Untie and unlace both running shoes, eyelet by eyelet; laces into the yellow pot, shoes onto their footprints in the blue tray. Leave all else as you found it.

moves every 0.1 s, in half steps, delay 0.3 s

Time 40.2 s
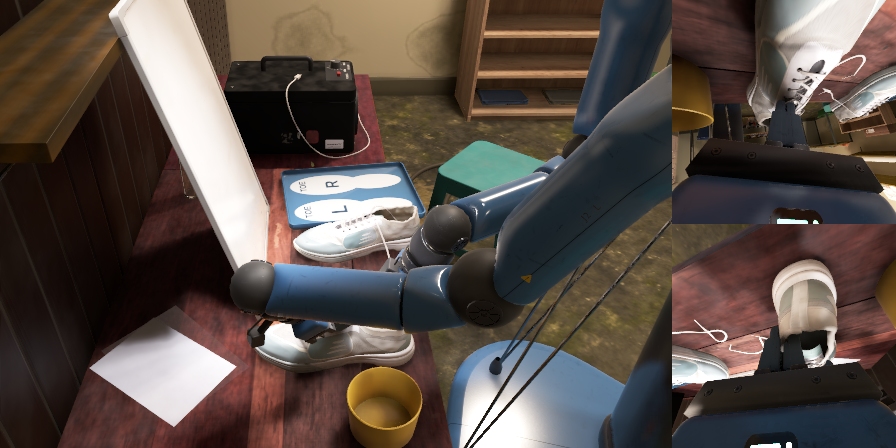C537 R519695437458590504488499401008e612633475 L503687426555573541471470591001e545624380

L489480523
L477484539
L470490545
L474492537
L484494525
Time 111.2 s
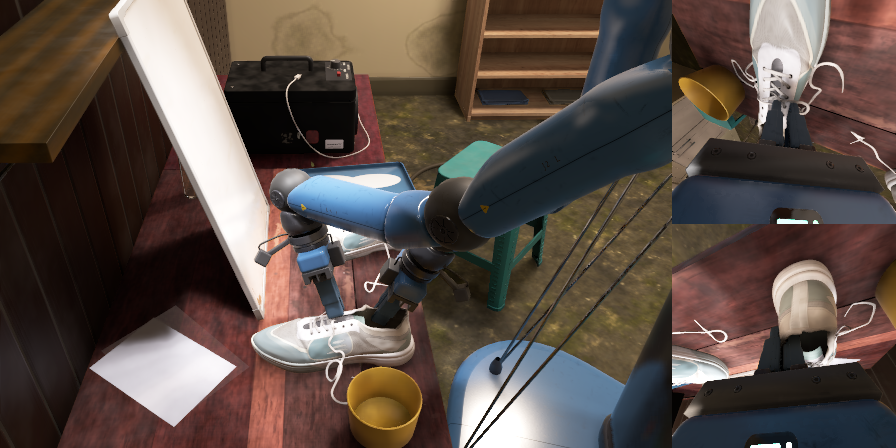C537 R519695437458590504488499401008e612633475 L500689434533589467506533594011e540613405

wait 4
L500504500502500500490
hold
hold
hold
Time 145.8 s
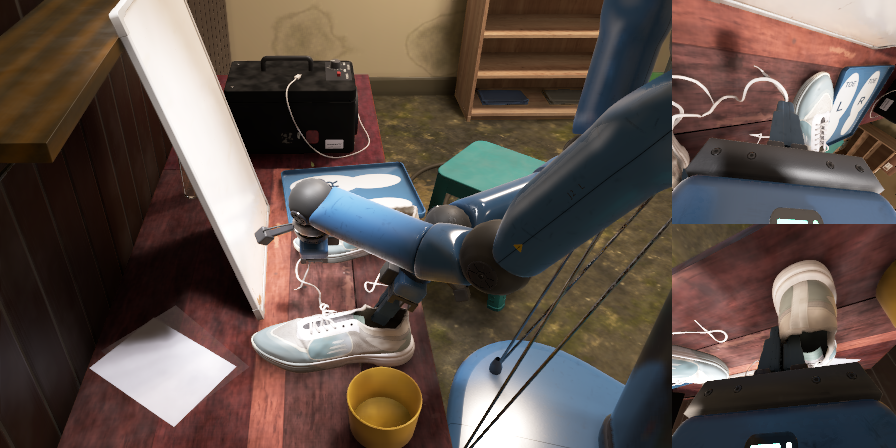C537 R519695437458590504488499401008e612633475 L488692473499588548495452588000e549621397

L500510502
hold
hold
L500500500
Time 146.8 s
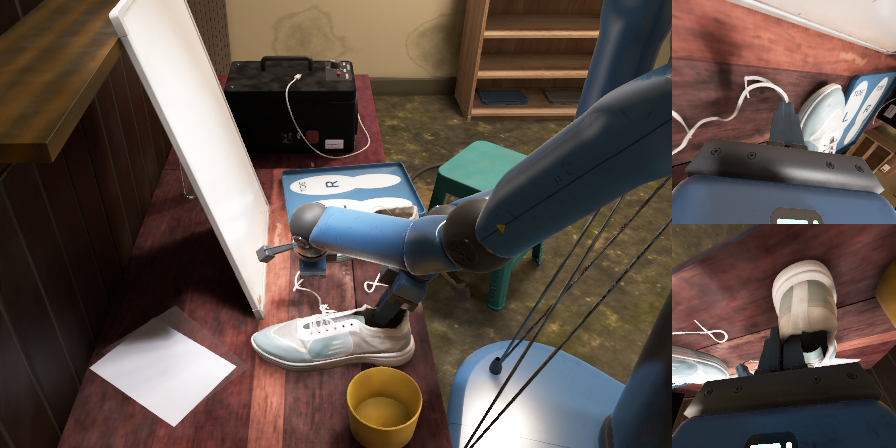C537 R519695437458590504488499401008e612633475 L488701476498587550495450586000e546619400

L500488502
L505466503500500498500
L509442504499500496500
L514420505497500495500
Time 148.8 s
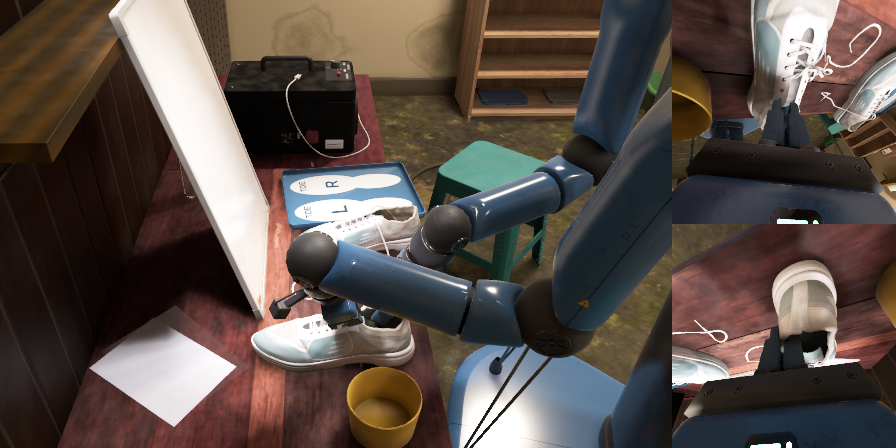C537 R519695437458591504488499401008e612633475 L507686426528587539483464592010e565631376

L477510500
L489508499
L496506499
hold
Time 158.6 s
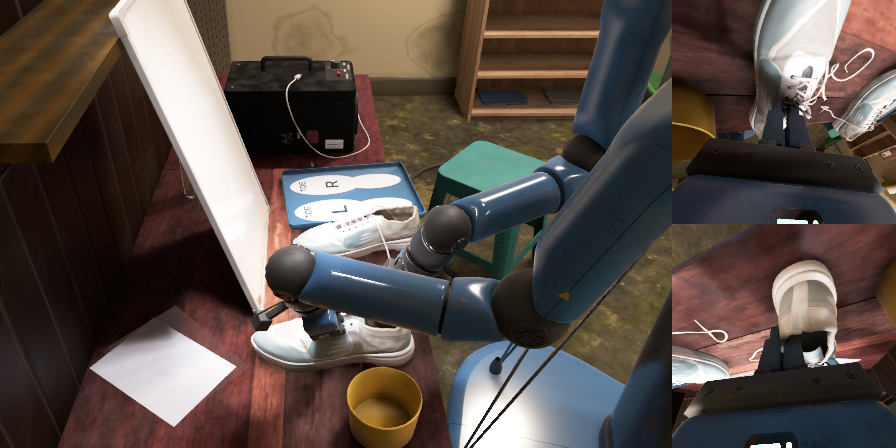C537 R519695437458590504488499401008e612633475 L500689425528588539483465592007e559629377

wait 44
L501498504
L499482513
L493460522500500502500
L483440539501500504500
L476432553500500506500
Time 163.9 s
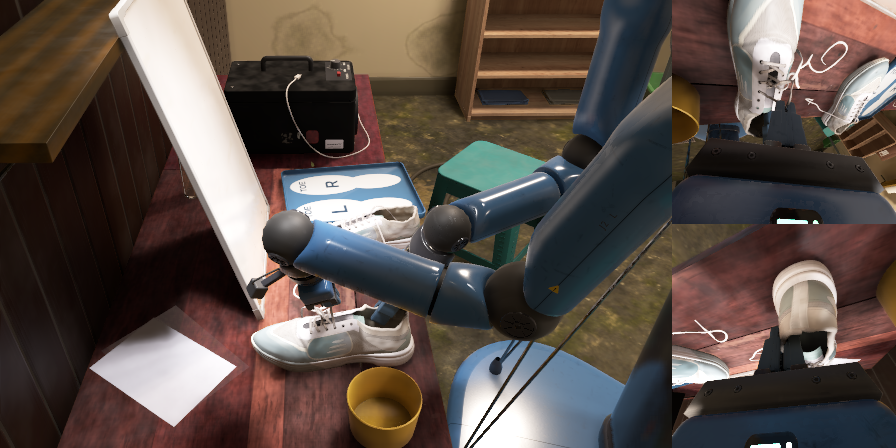C537 R519695437458590504488499401008e612633475 L496674438524589539485464592002e555627382

L487564530501500498500
L490546519
L496524509
L500508502
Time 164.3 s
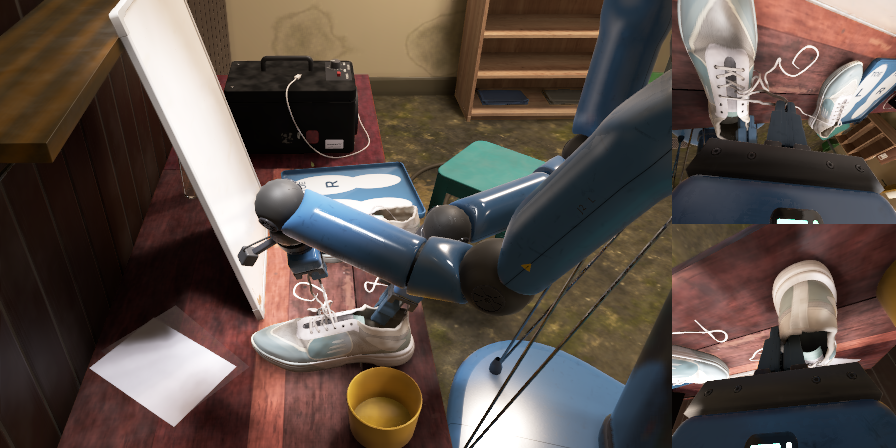C537 R519695437458590504488499401008e612633475 L492680447523589538485464592002e548623388

L500502500
hold
hold
hold
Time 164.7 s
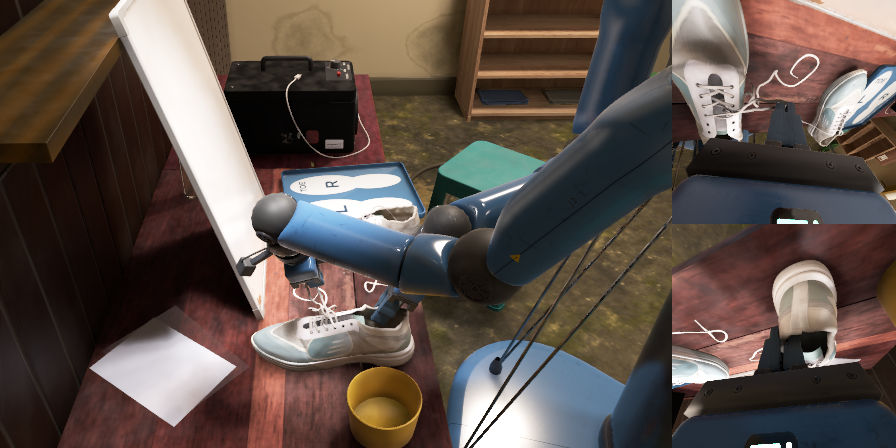C537 R519695437458590504488499401008e612633475 L491684449524589539485464592002e547623389

L500500500500500500517
hold
hold
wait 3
L502498500
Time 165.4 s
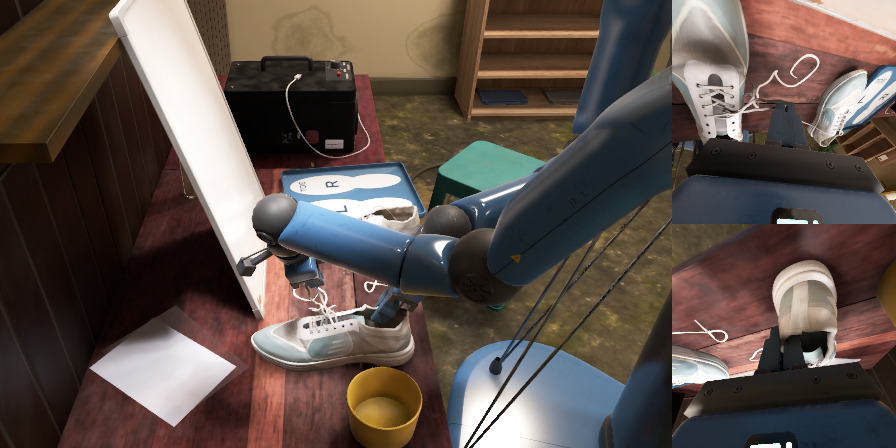C537 R519695437458590504488499401008e612633475 L491684449524589539485464592019e547623389

L507484504
L515470502500500498500
L527470485
L538476462501500496500
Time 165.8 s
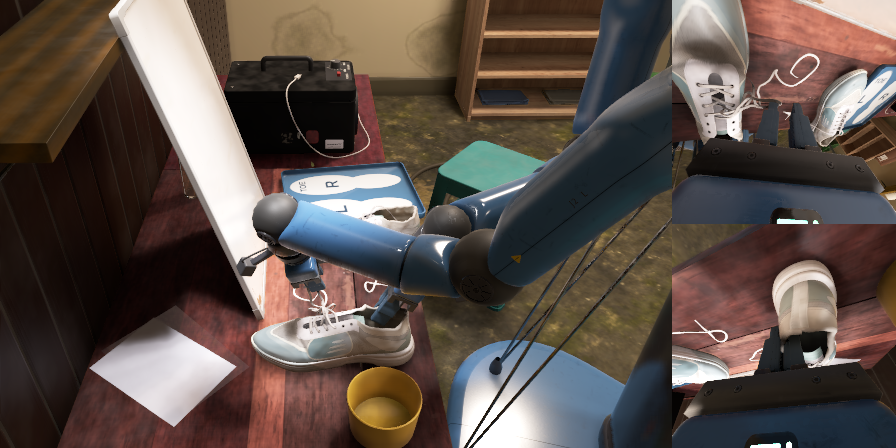C537 R519695437458590504488499401008e612633475 L492683450524589539485464592019e548623389

L541490440
L540504430501500496500
L538510431
L535508435499500496500
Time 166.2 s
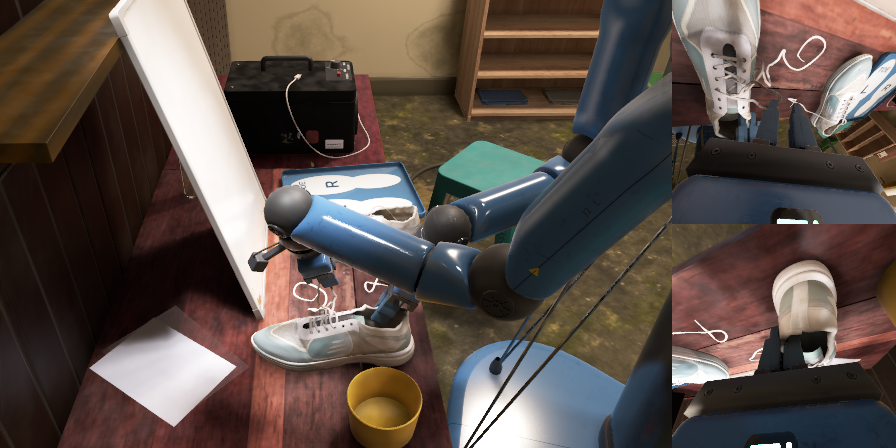C537 R519695437458590504488499401008e612633475 L500678440525588539484464592019e556627383

L527506450499500496500
L518504466
L510502483500500498500
hold
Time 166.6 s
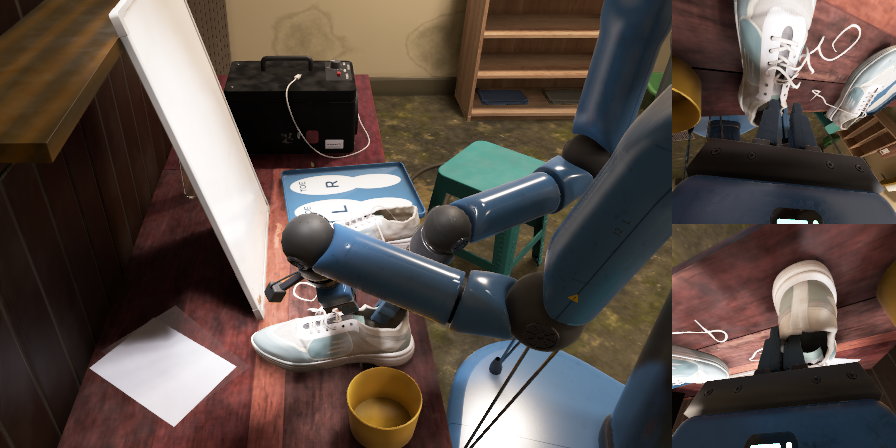C537 R519695437458590504488499401008e612633475 L507679428527588539483464592019e565631376

hold
L498518500500500500491
L496534499
L492536500
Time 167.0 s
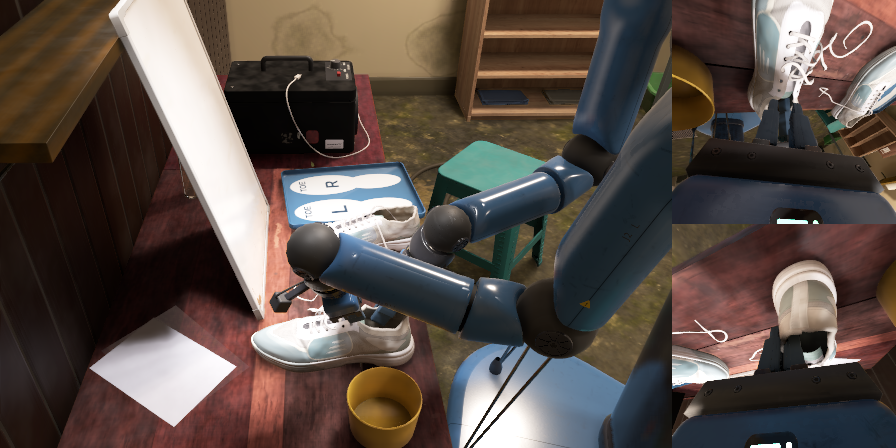C537 R519695437458590504488499401008e612633475 L508680426528588539483464592019e567631376

L487528499
L481518499
L475510498500500500500
L475508498
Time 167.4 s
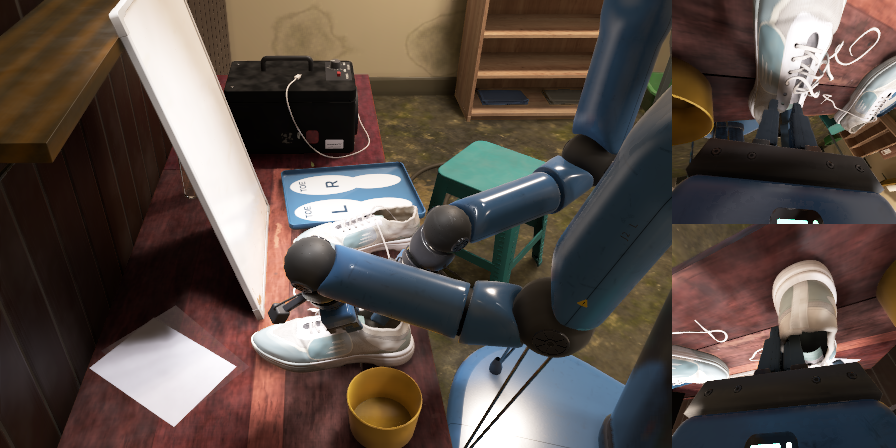C537 R519695437458590504488499401008e612633475 L506687426528588539483464592010e565631376

L477508500
L487506499
L494504500
hold
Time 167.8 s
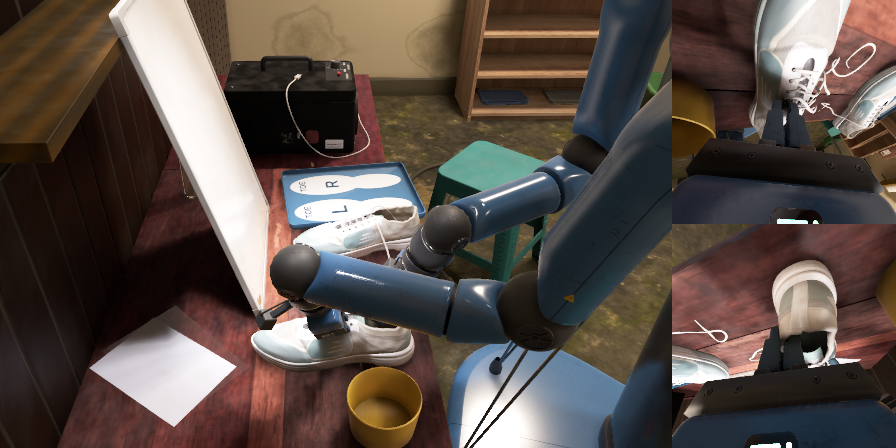C537 R519695437458590504488499401008e612633475 L501689426528587539483464592010e560629377

L500502500
hold
hold
L500502502500500500490
hold
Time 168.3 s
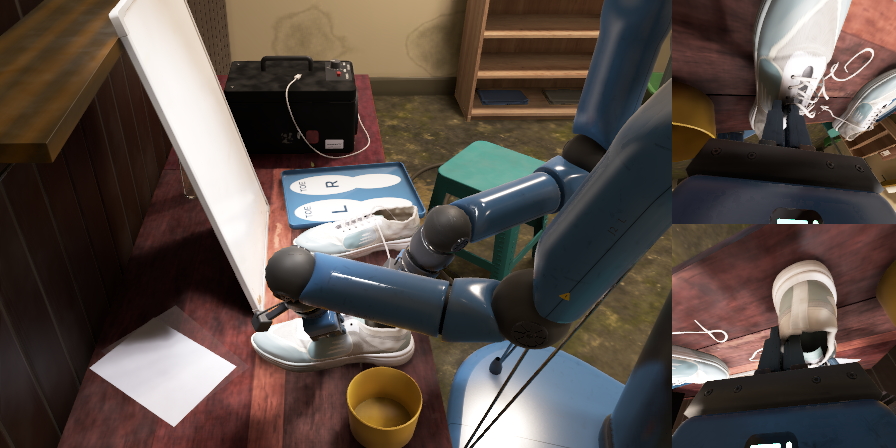C537 R519695437458590504488499401008e612633475 L500689425528588539483464592010e559629377

hold
hold
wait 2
L502488501
L504466501498500500500
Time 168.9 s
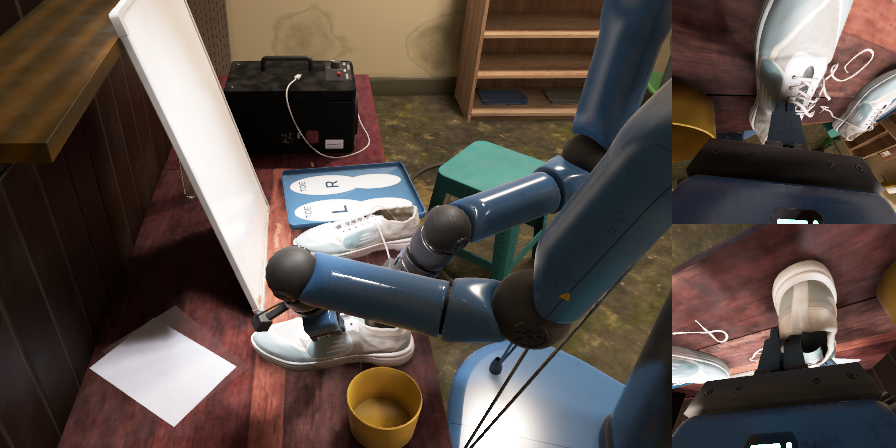C537 R519695437458591504487499401008e612633475 L500689425528588539483464592001e559629377

L499438496495502503500
L490414492489504507500
L485406491489500513500
L485412491493496522500
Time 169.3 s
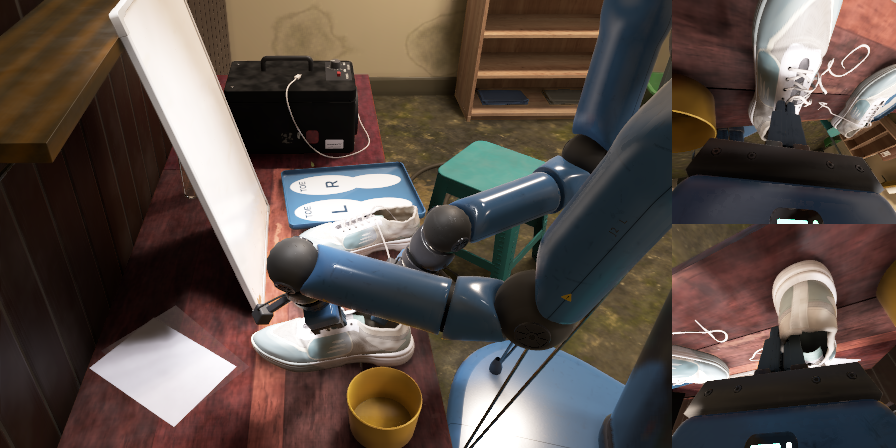C537 R519695437458590504488499401008e612633475 L501682425527589537484466593001e560630377

L487418489497496528500
L487418489500494531500
L483424484500494533500
L477438473498496532500
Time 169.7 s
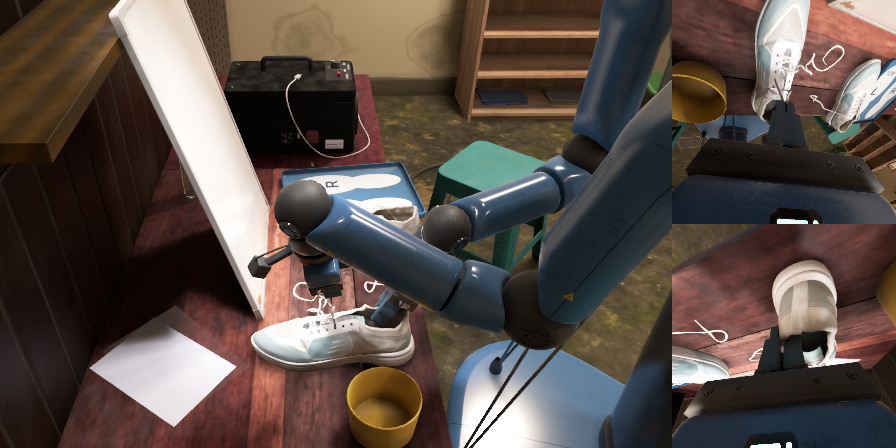C537 R519695437458590504488499401008e612633475 L497659423508594532488469594001e562630377

L470474456491498521500
L463524435484502504500
L461558425483504490500
L463570427482506484500
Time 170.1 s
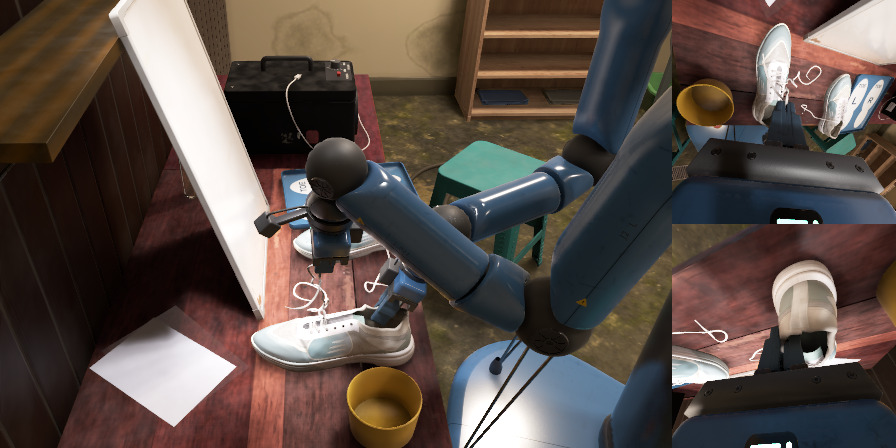C537 R519695437458590504488499401008e612633475 L493649416489595530491470595001e565631376

L468576438482506480500
L475582451486506477500
L480590462489504480500
L485596473492502492500
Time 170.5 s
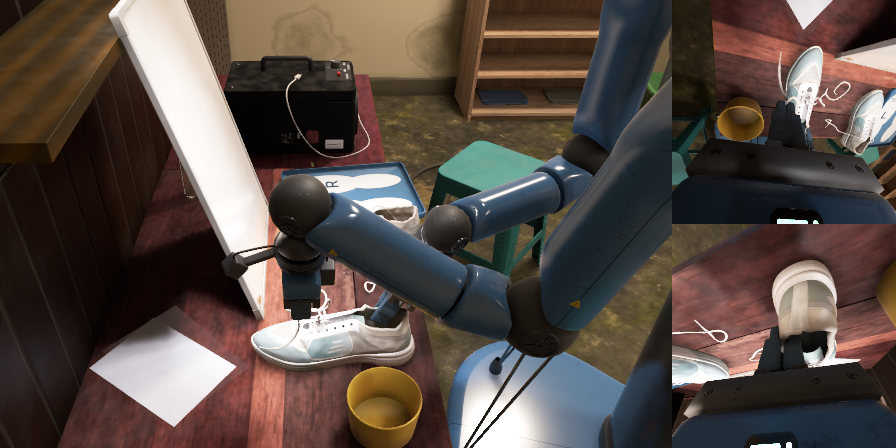C537 R519695437458590504488499401008e612633475 L484666400504599516492484598001e559629375

L491600480494500501500
L493598481497500505500
L492586485497500505500
L494564491
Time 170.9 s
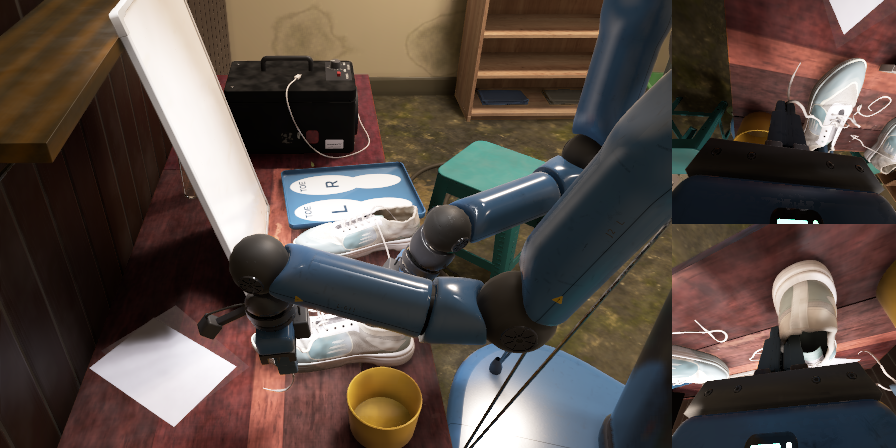C537 R519695437458590504488499401008e612633475 L481685394511599511493490599001e554628374

L497538495
L499516496
hold
hold
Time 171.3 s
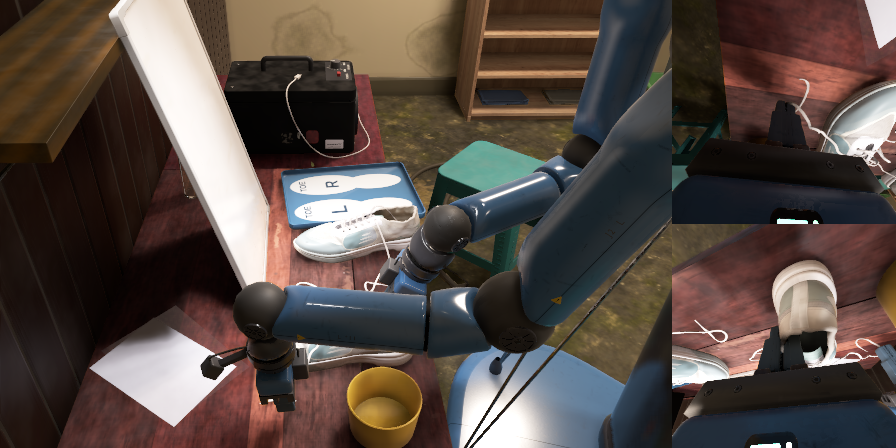C537 R519695437458590504488499401008e612633475 L480700391509599509493491599001e553627374

hold
hold
hold
hold
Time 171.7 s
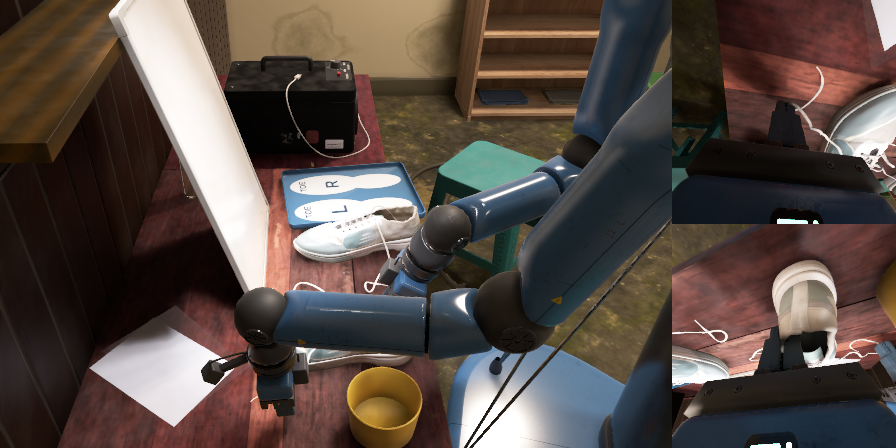C537 R519695437458590504488499401008e612633475 L480700391509599509493491599001e553627374

L500500500500502500510
L500500500500502500509
hold
hold
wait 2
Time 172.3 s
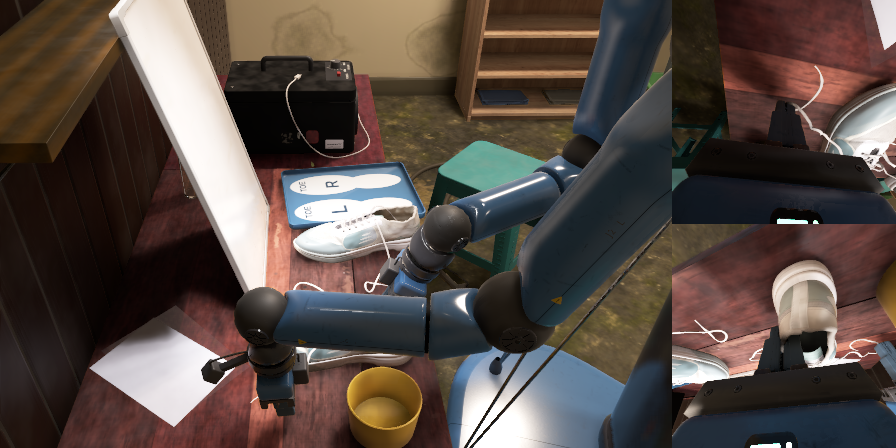C537 R519695437458590504488499401008e612633475 L480700391509599509494491599009e553627374

hold
L502486500
L506464499502498500500
L510438498503498497500
L512420497505500497500
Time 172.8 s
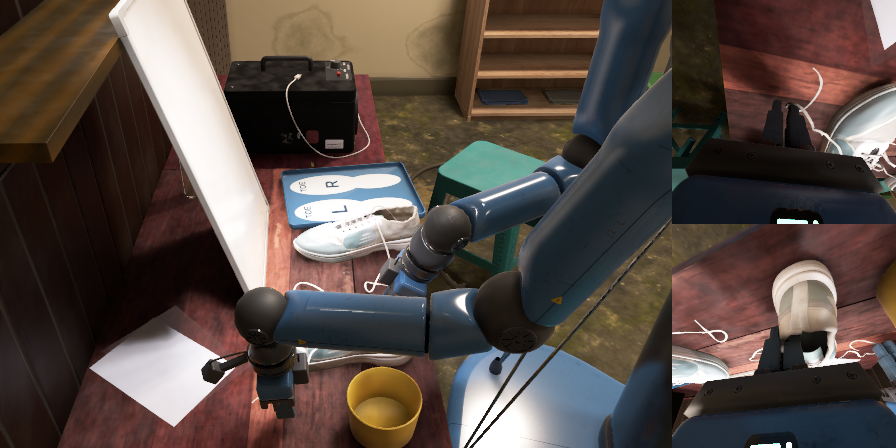C537 R519695437458590504488499401008e612633475 L480699391509599509494491599010e553628374

L519424512509500494500
L532440535512498491500
L542466560514498488500
L549490578517498487500
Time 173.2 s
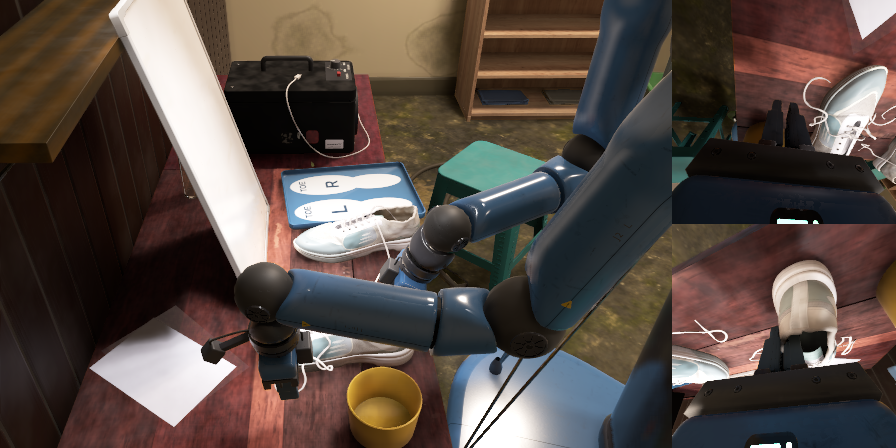C537 R519695437458590504488499401008e612633475 L484684392511598514493487599010e556629373

L551504588519496487500
L552506590519496487500
L551508588519496487500
L550514584519496487500
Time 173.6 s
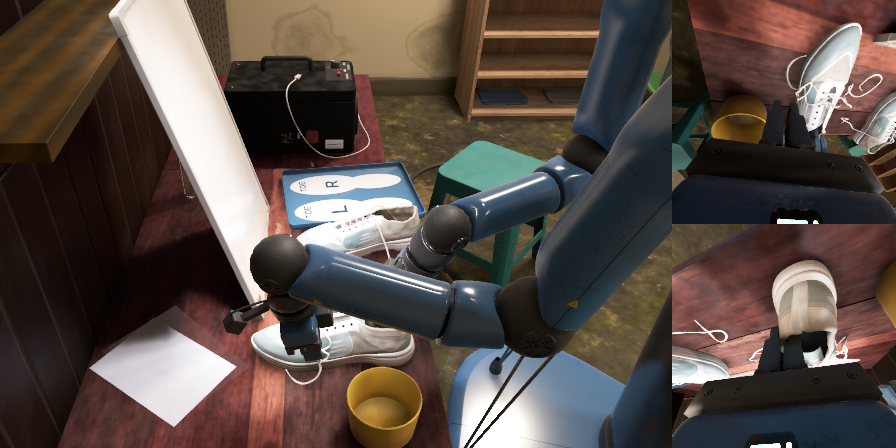C537 R519695437458590504488499401008e612633475 L494680408519595526489476596010e560630375

L531528558514498490500
L508544525
L489540507
L475522500
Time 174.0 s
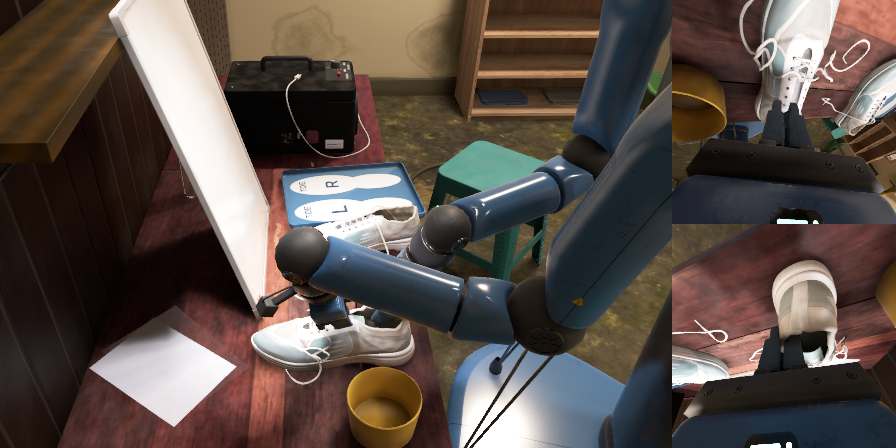C537 R519695437458590504488499401008e612633475 L504685425526589538484465592010e564631376

L469510500
L471508499
L481508499
L491508498
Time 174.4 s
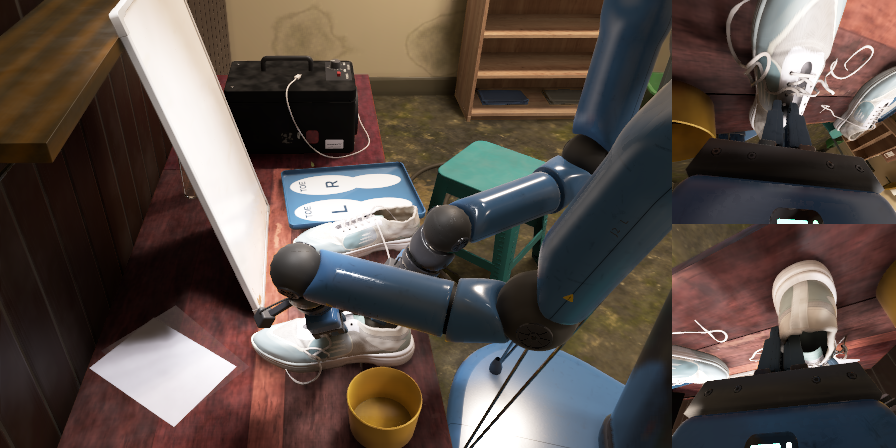C537 R519695437458590504488499401008e612633475 L499689426526588539484464592010e559629378

hold
hold
L498506500500500500495
L498506500500500500495
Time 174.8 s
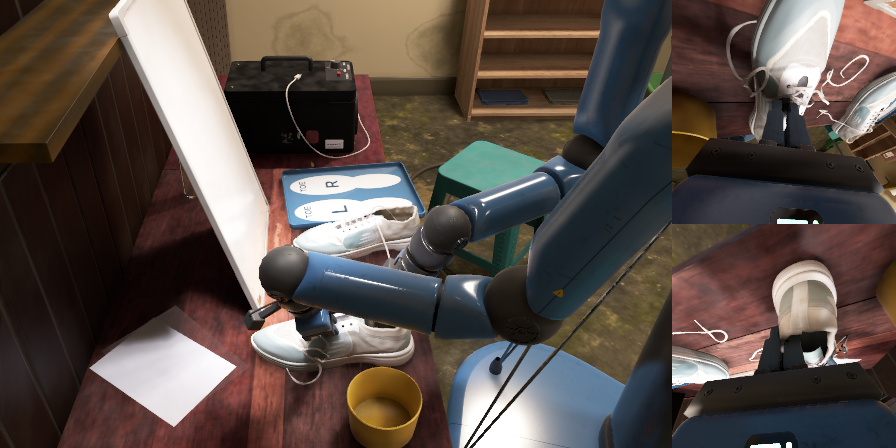C537 R519695437458590504488499401008e612633475 L497690426527588539484464592010e557628378

L498506500500500500495
hold
hold
L500506500
hold
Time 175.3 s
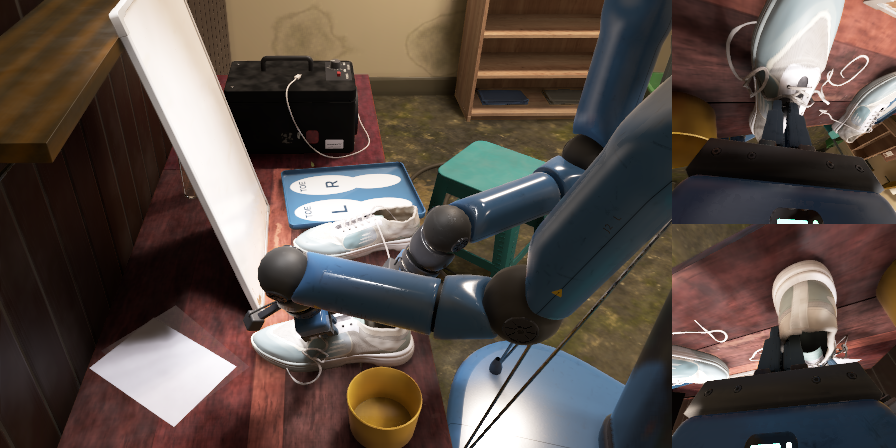C537 R519695437458590504487499401008e612633475 L497690426527588539485464592002e556628378

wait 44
L500496506
L500484516
L501480527
L500486531
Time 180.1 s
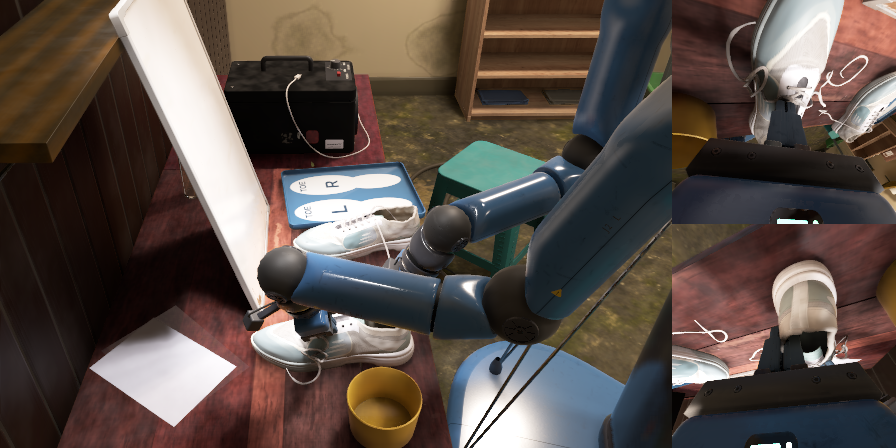C537 R519695437458590504488499401008e612633475 L497690426527588539485464592002e556628378

L500492523
hold
hold
hold
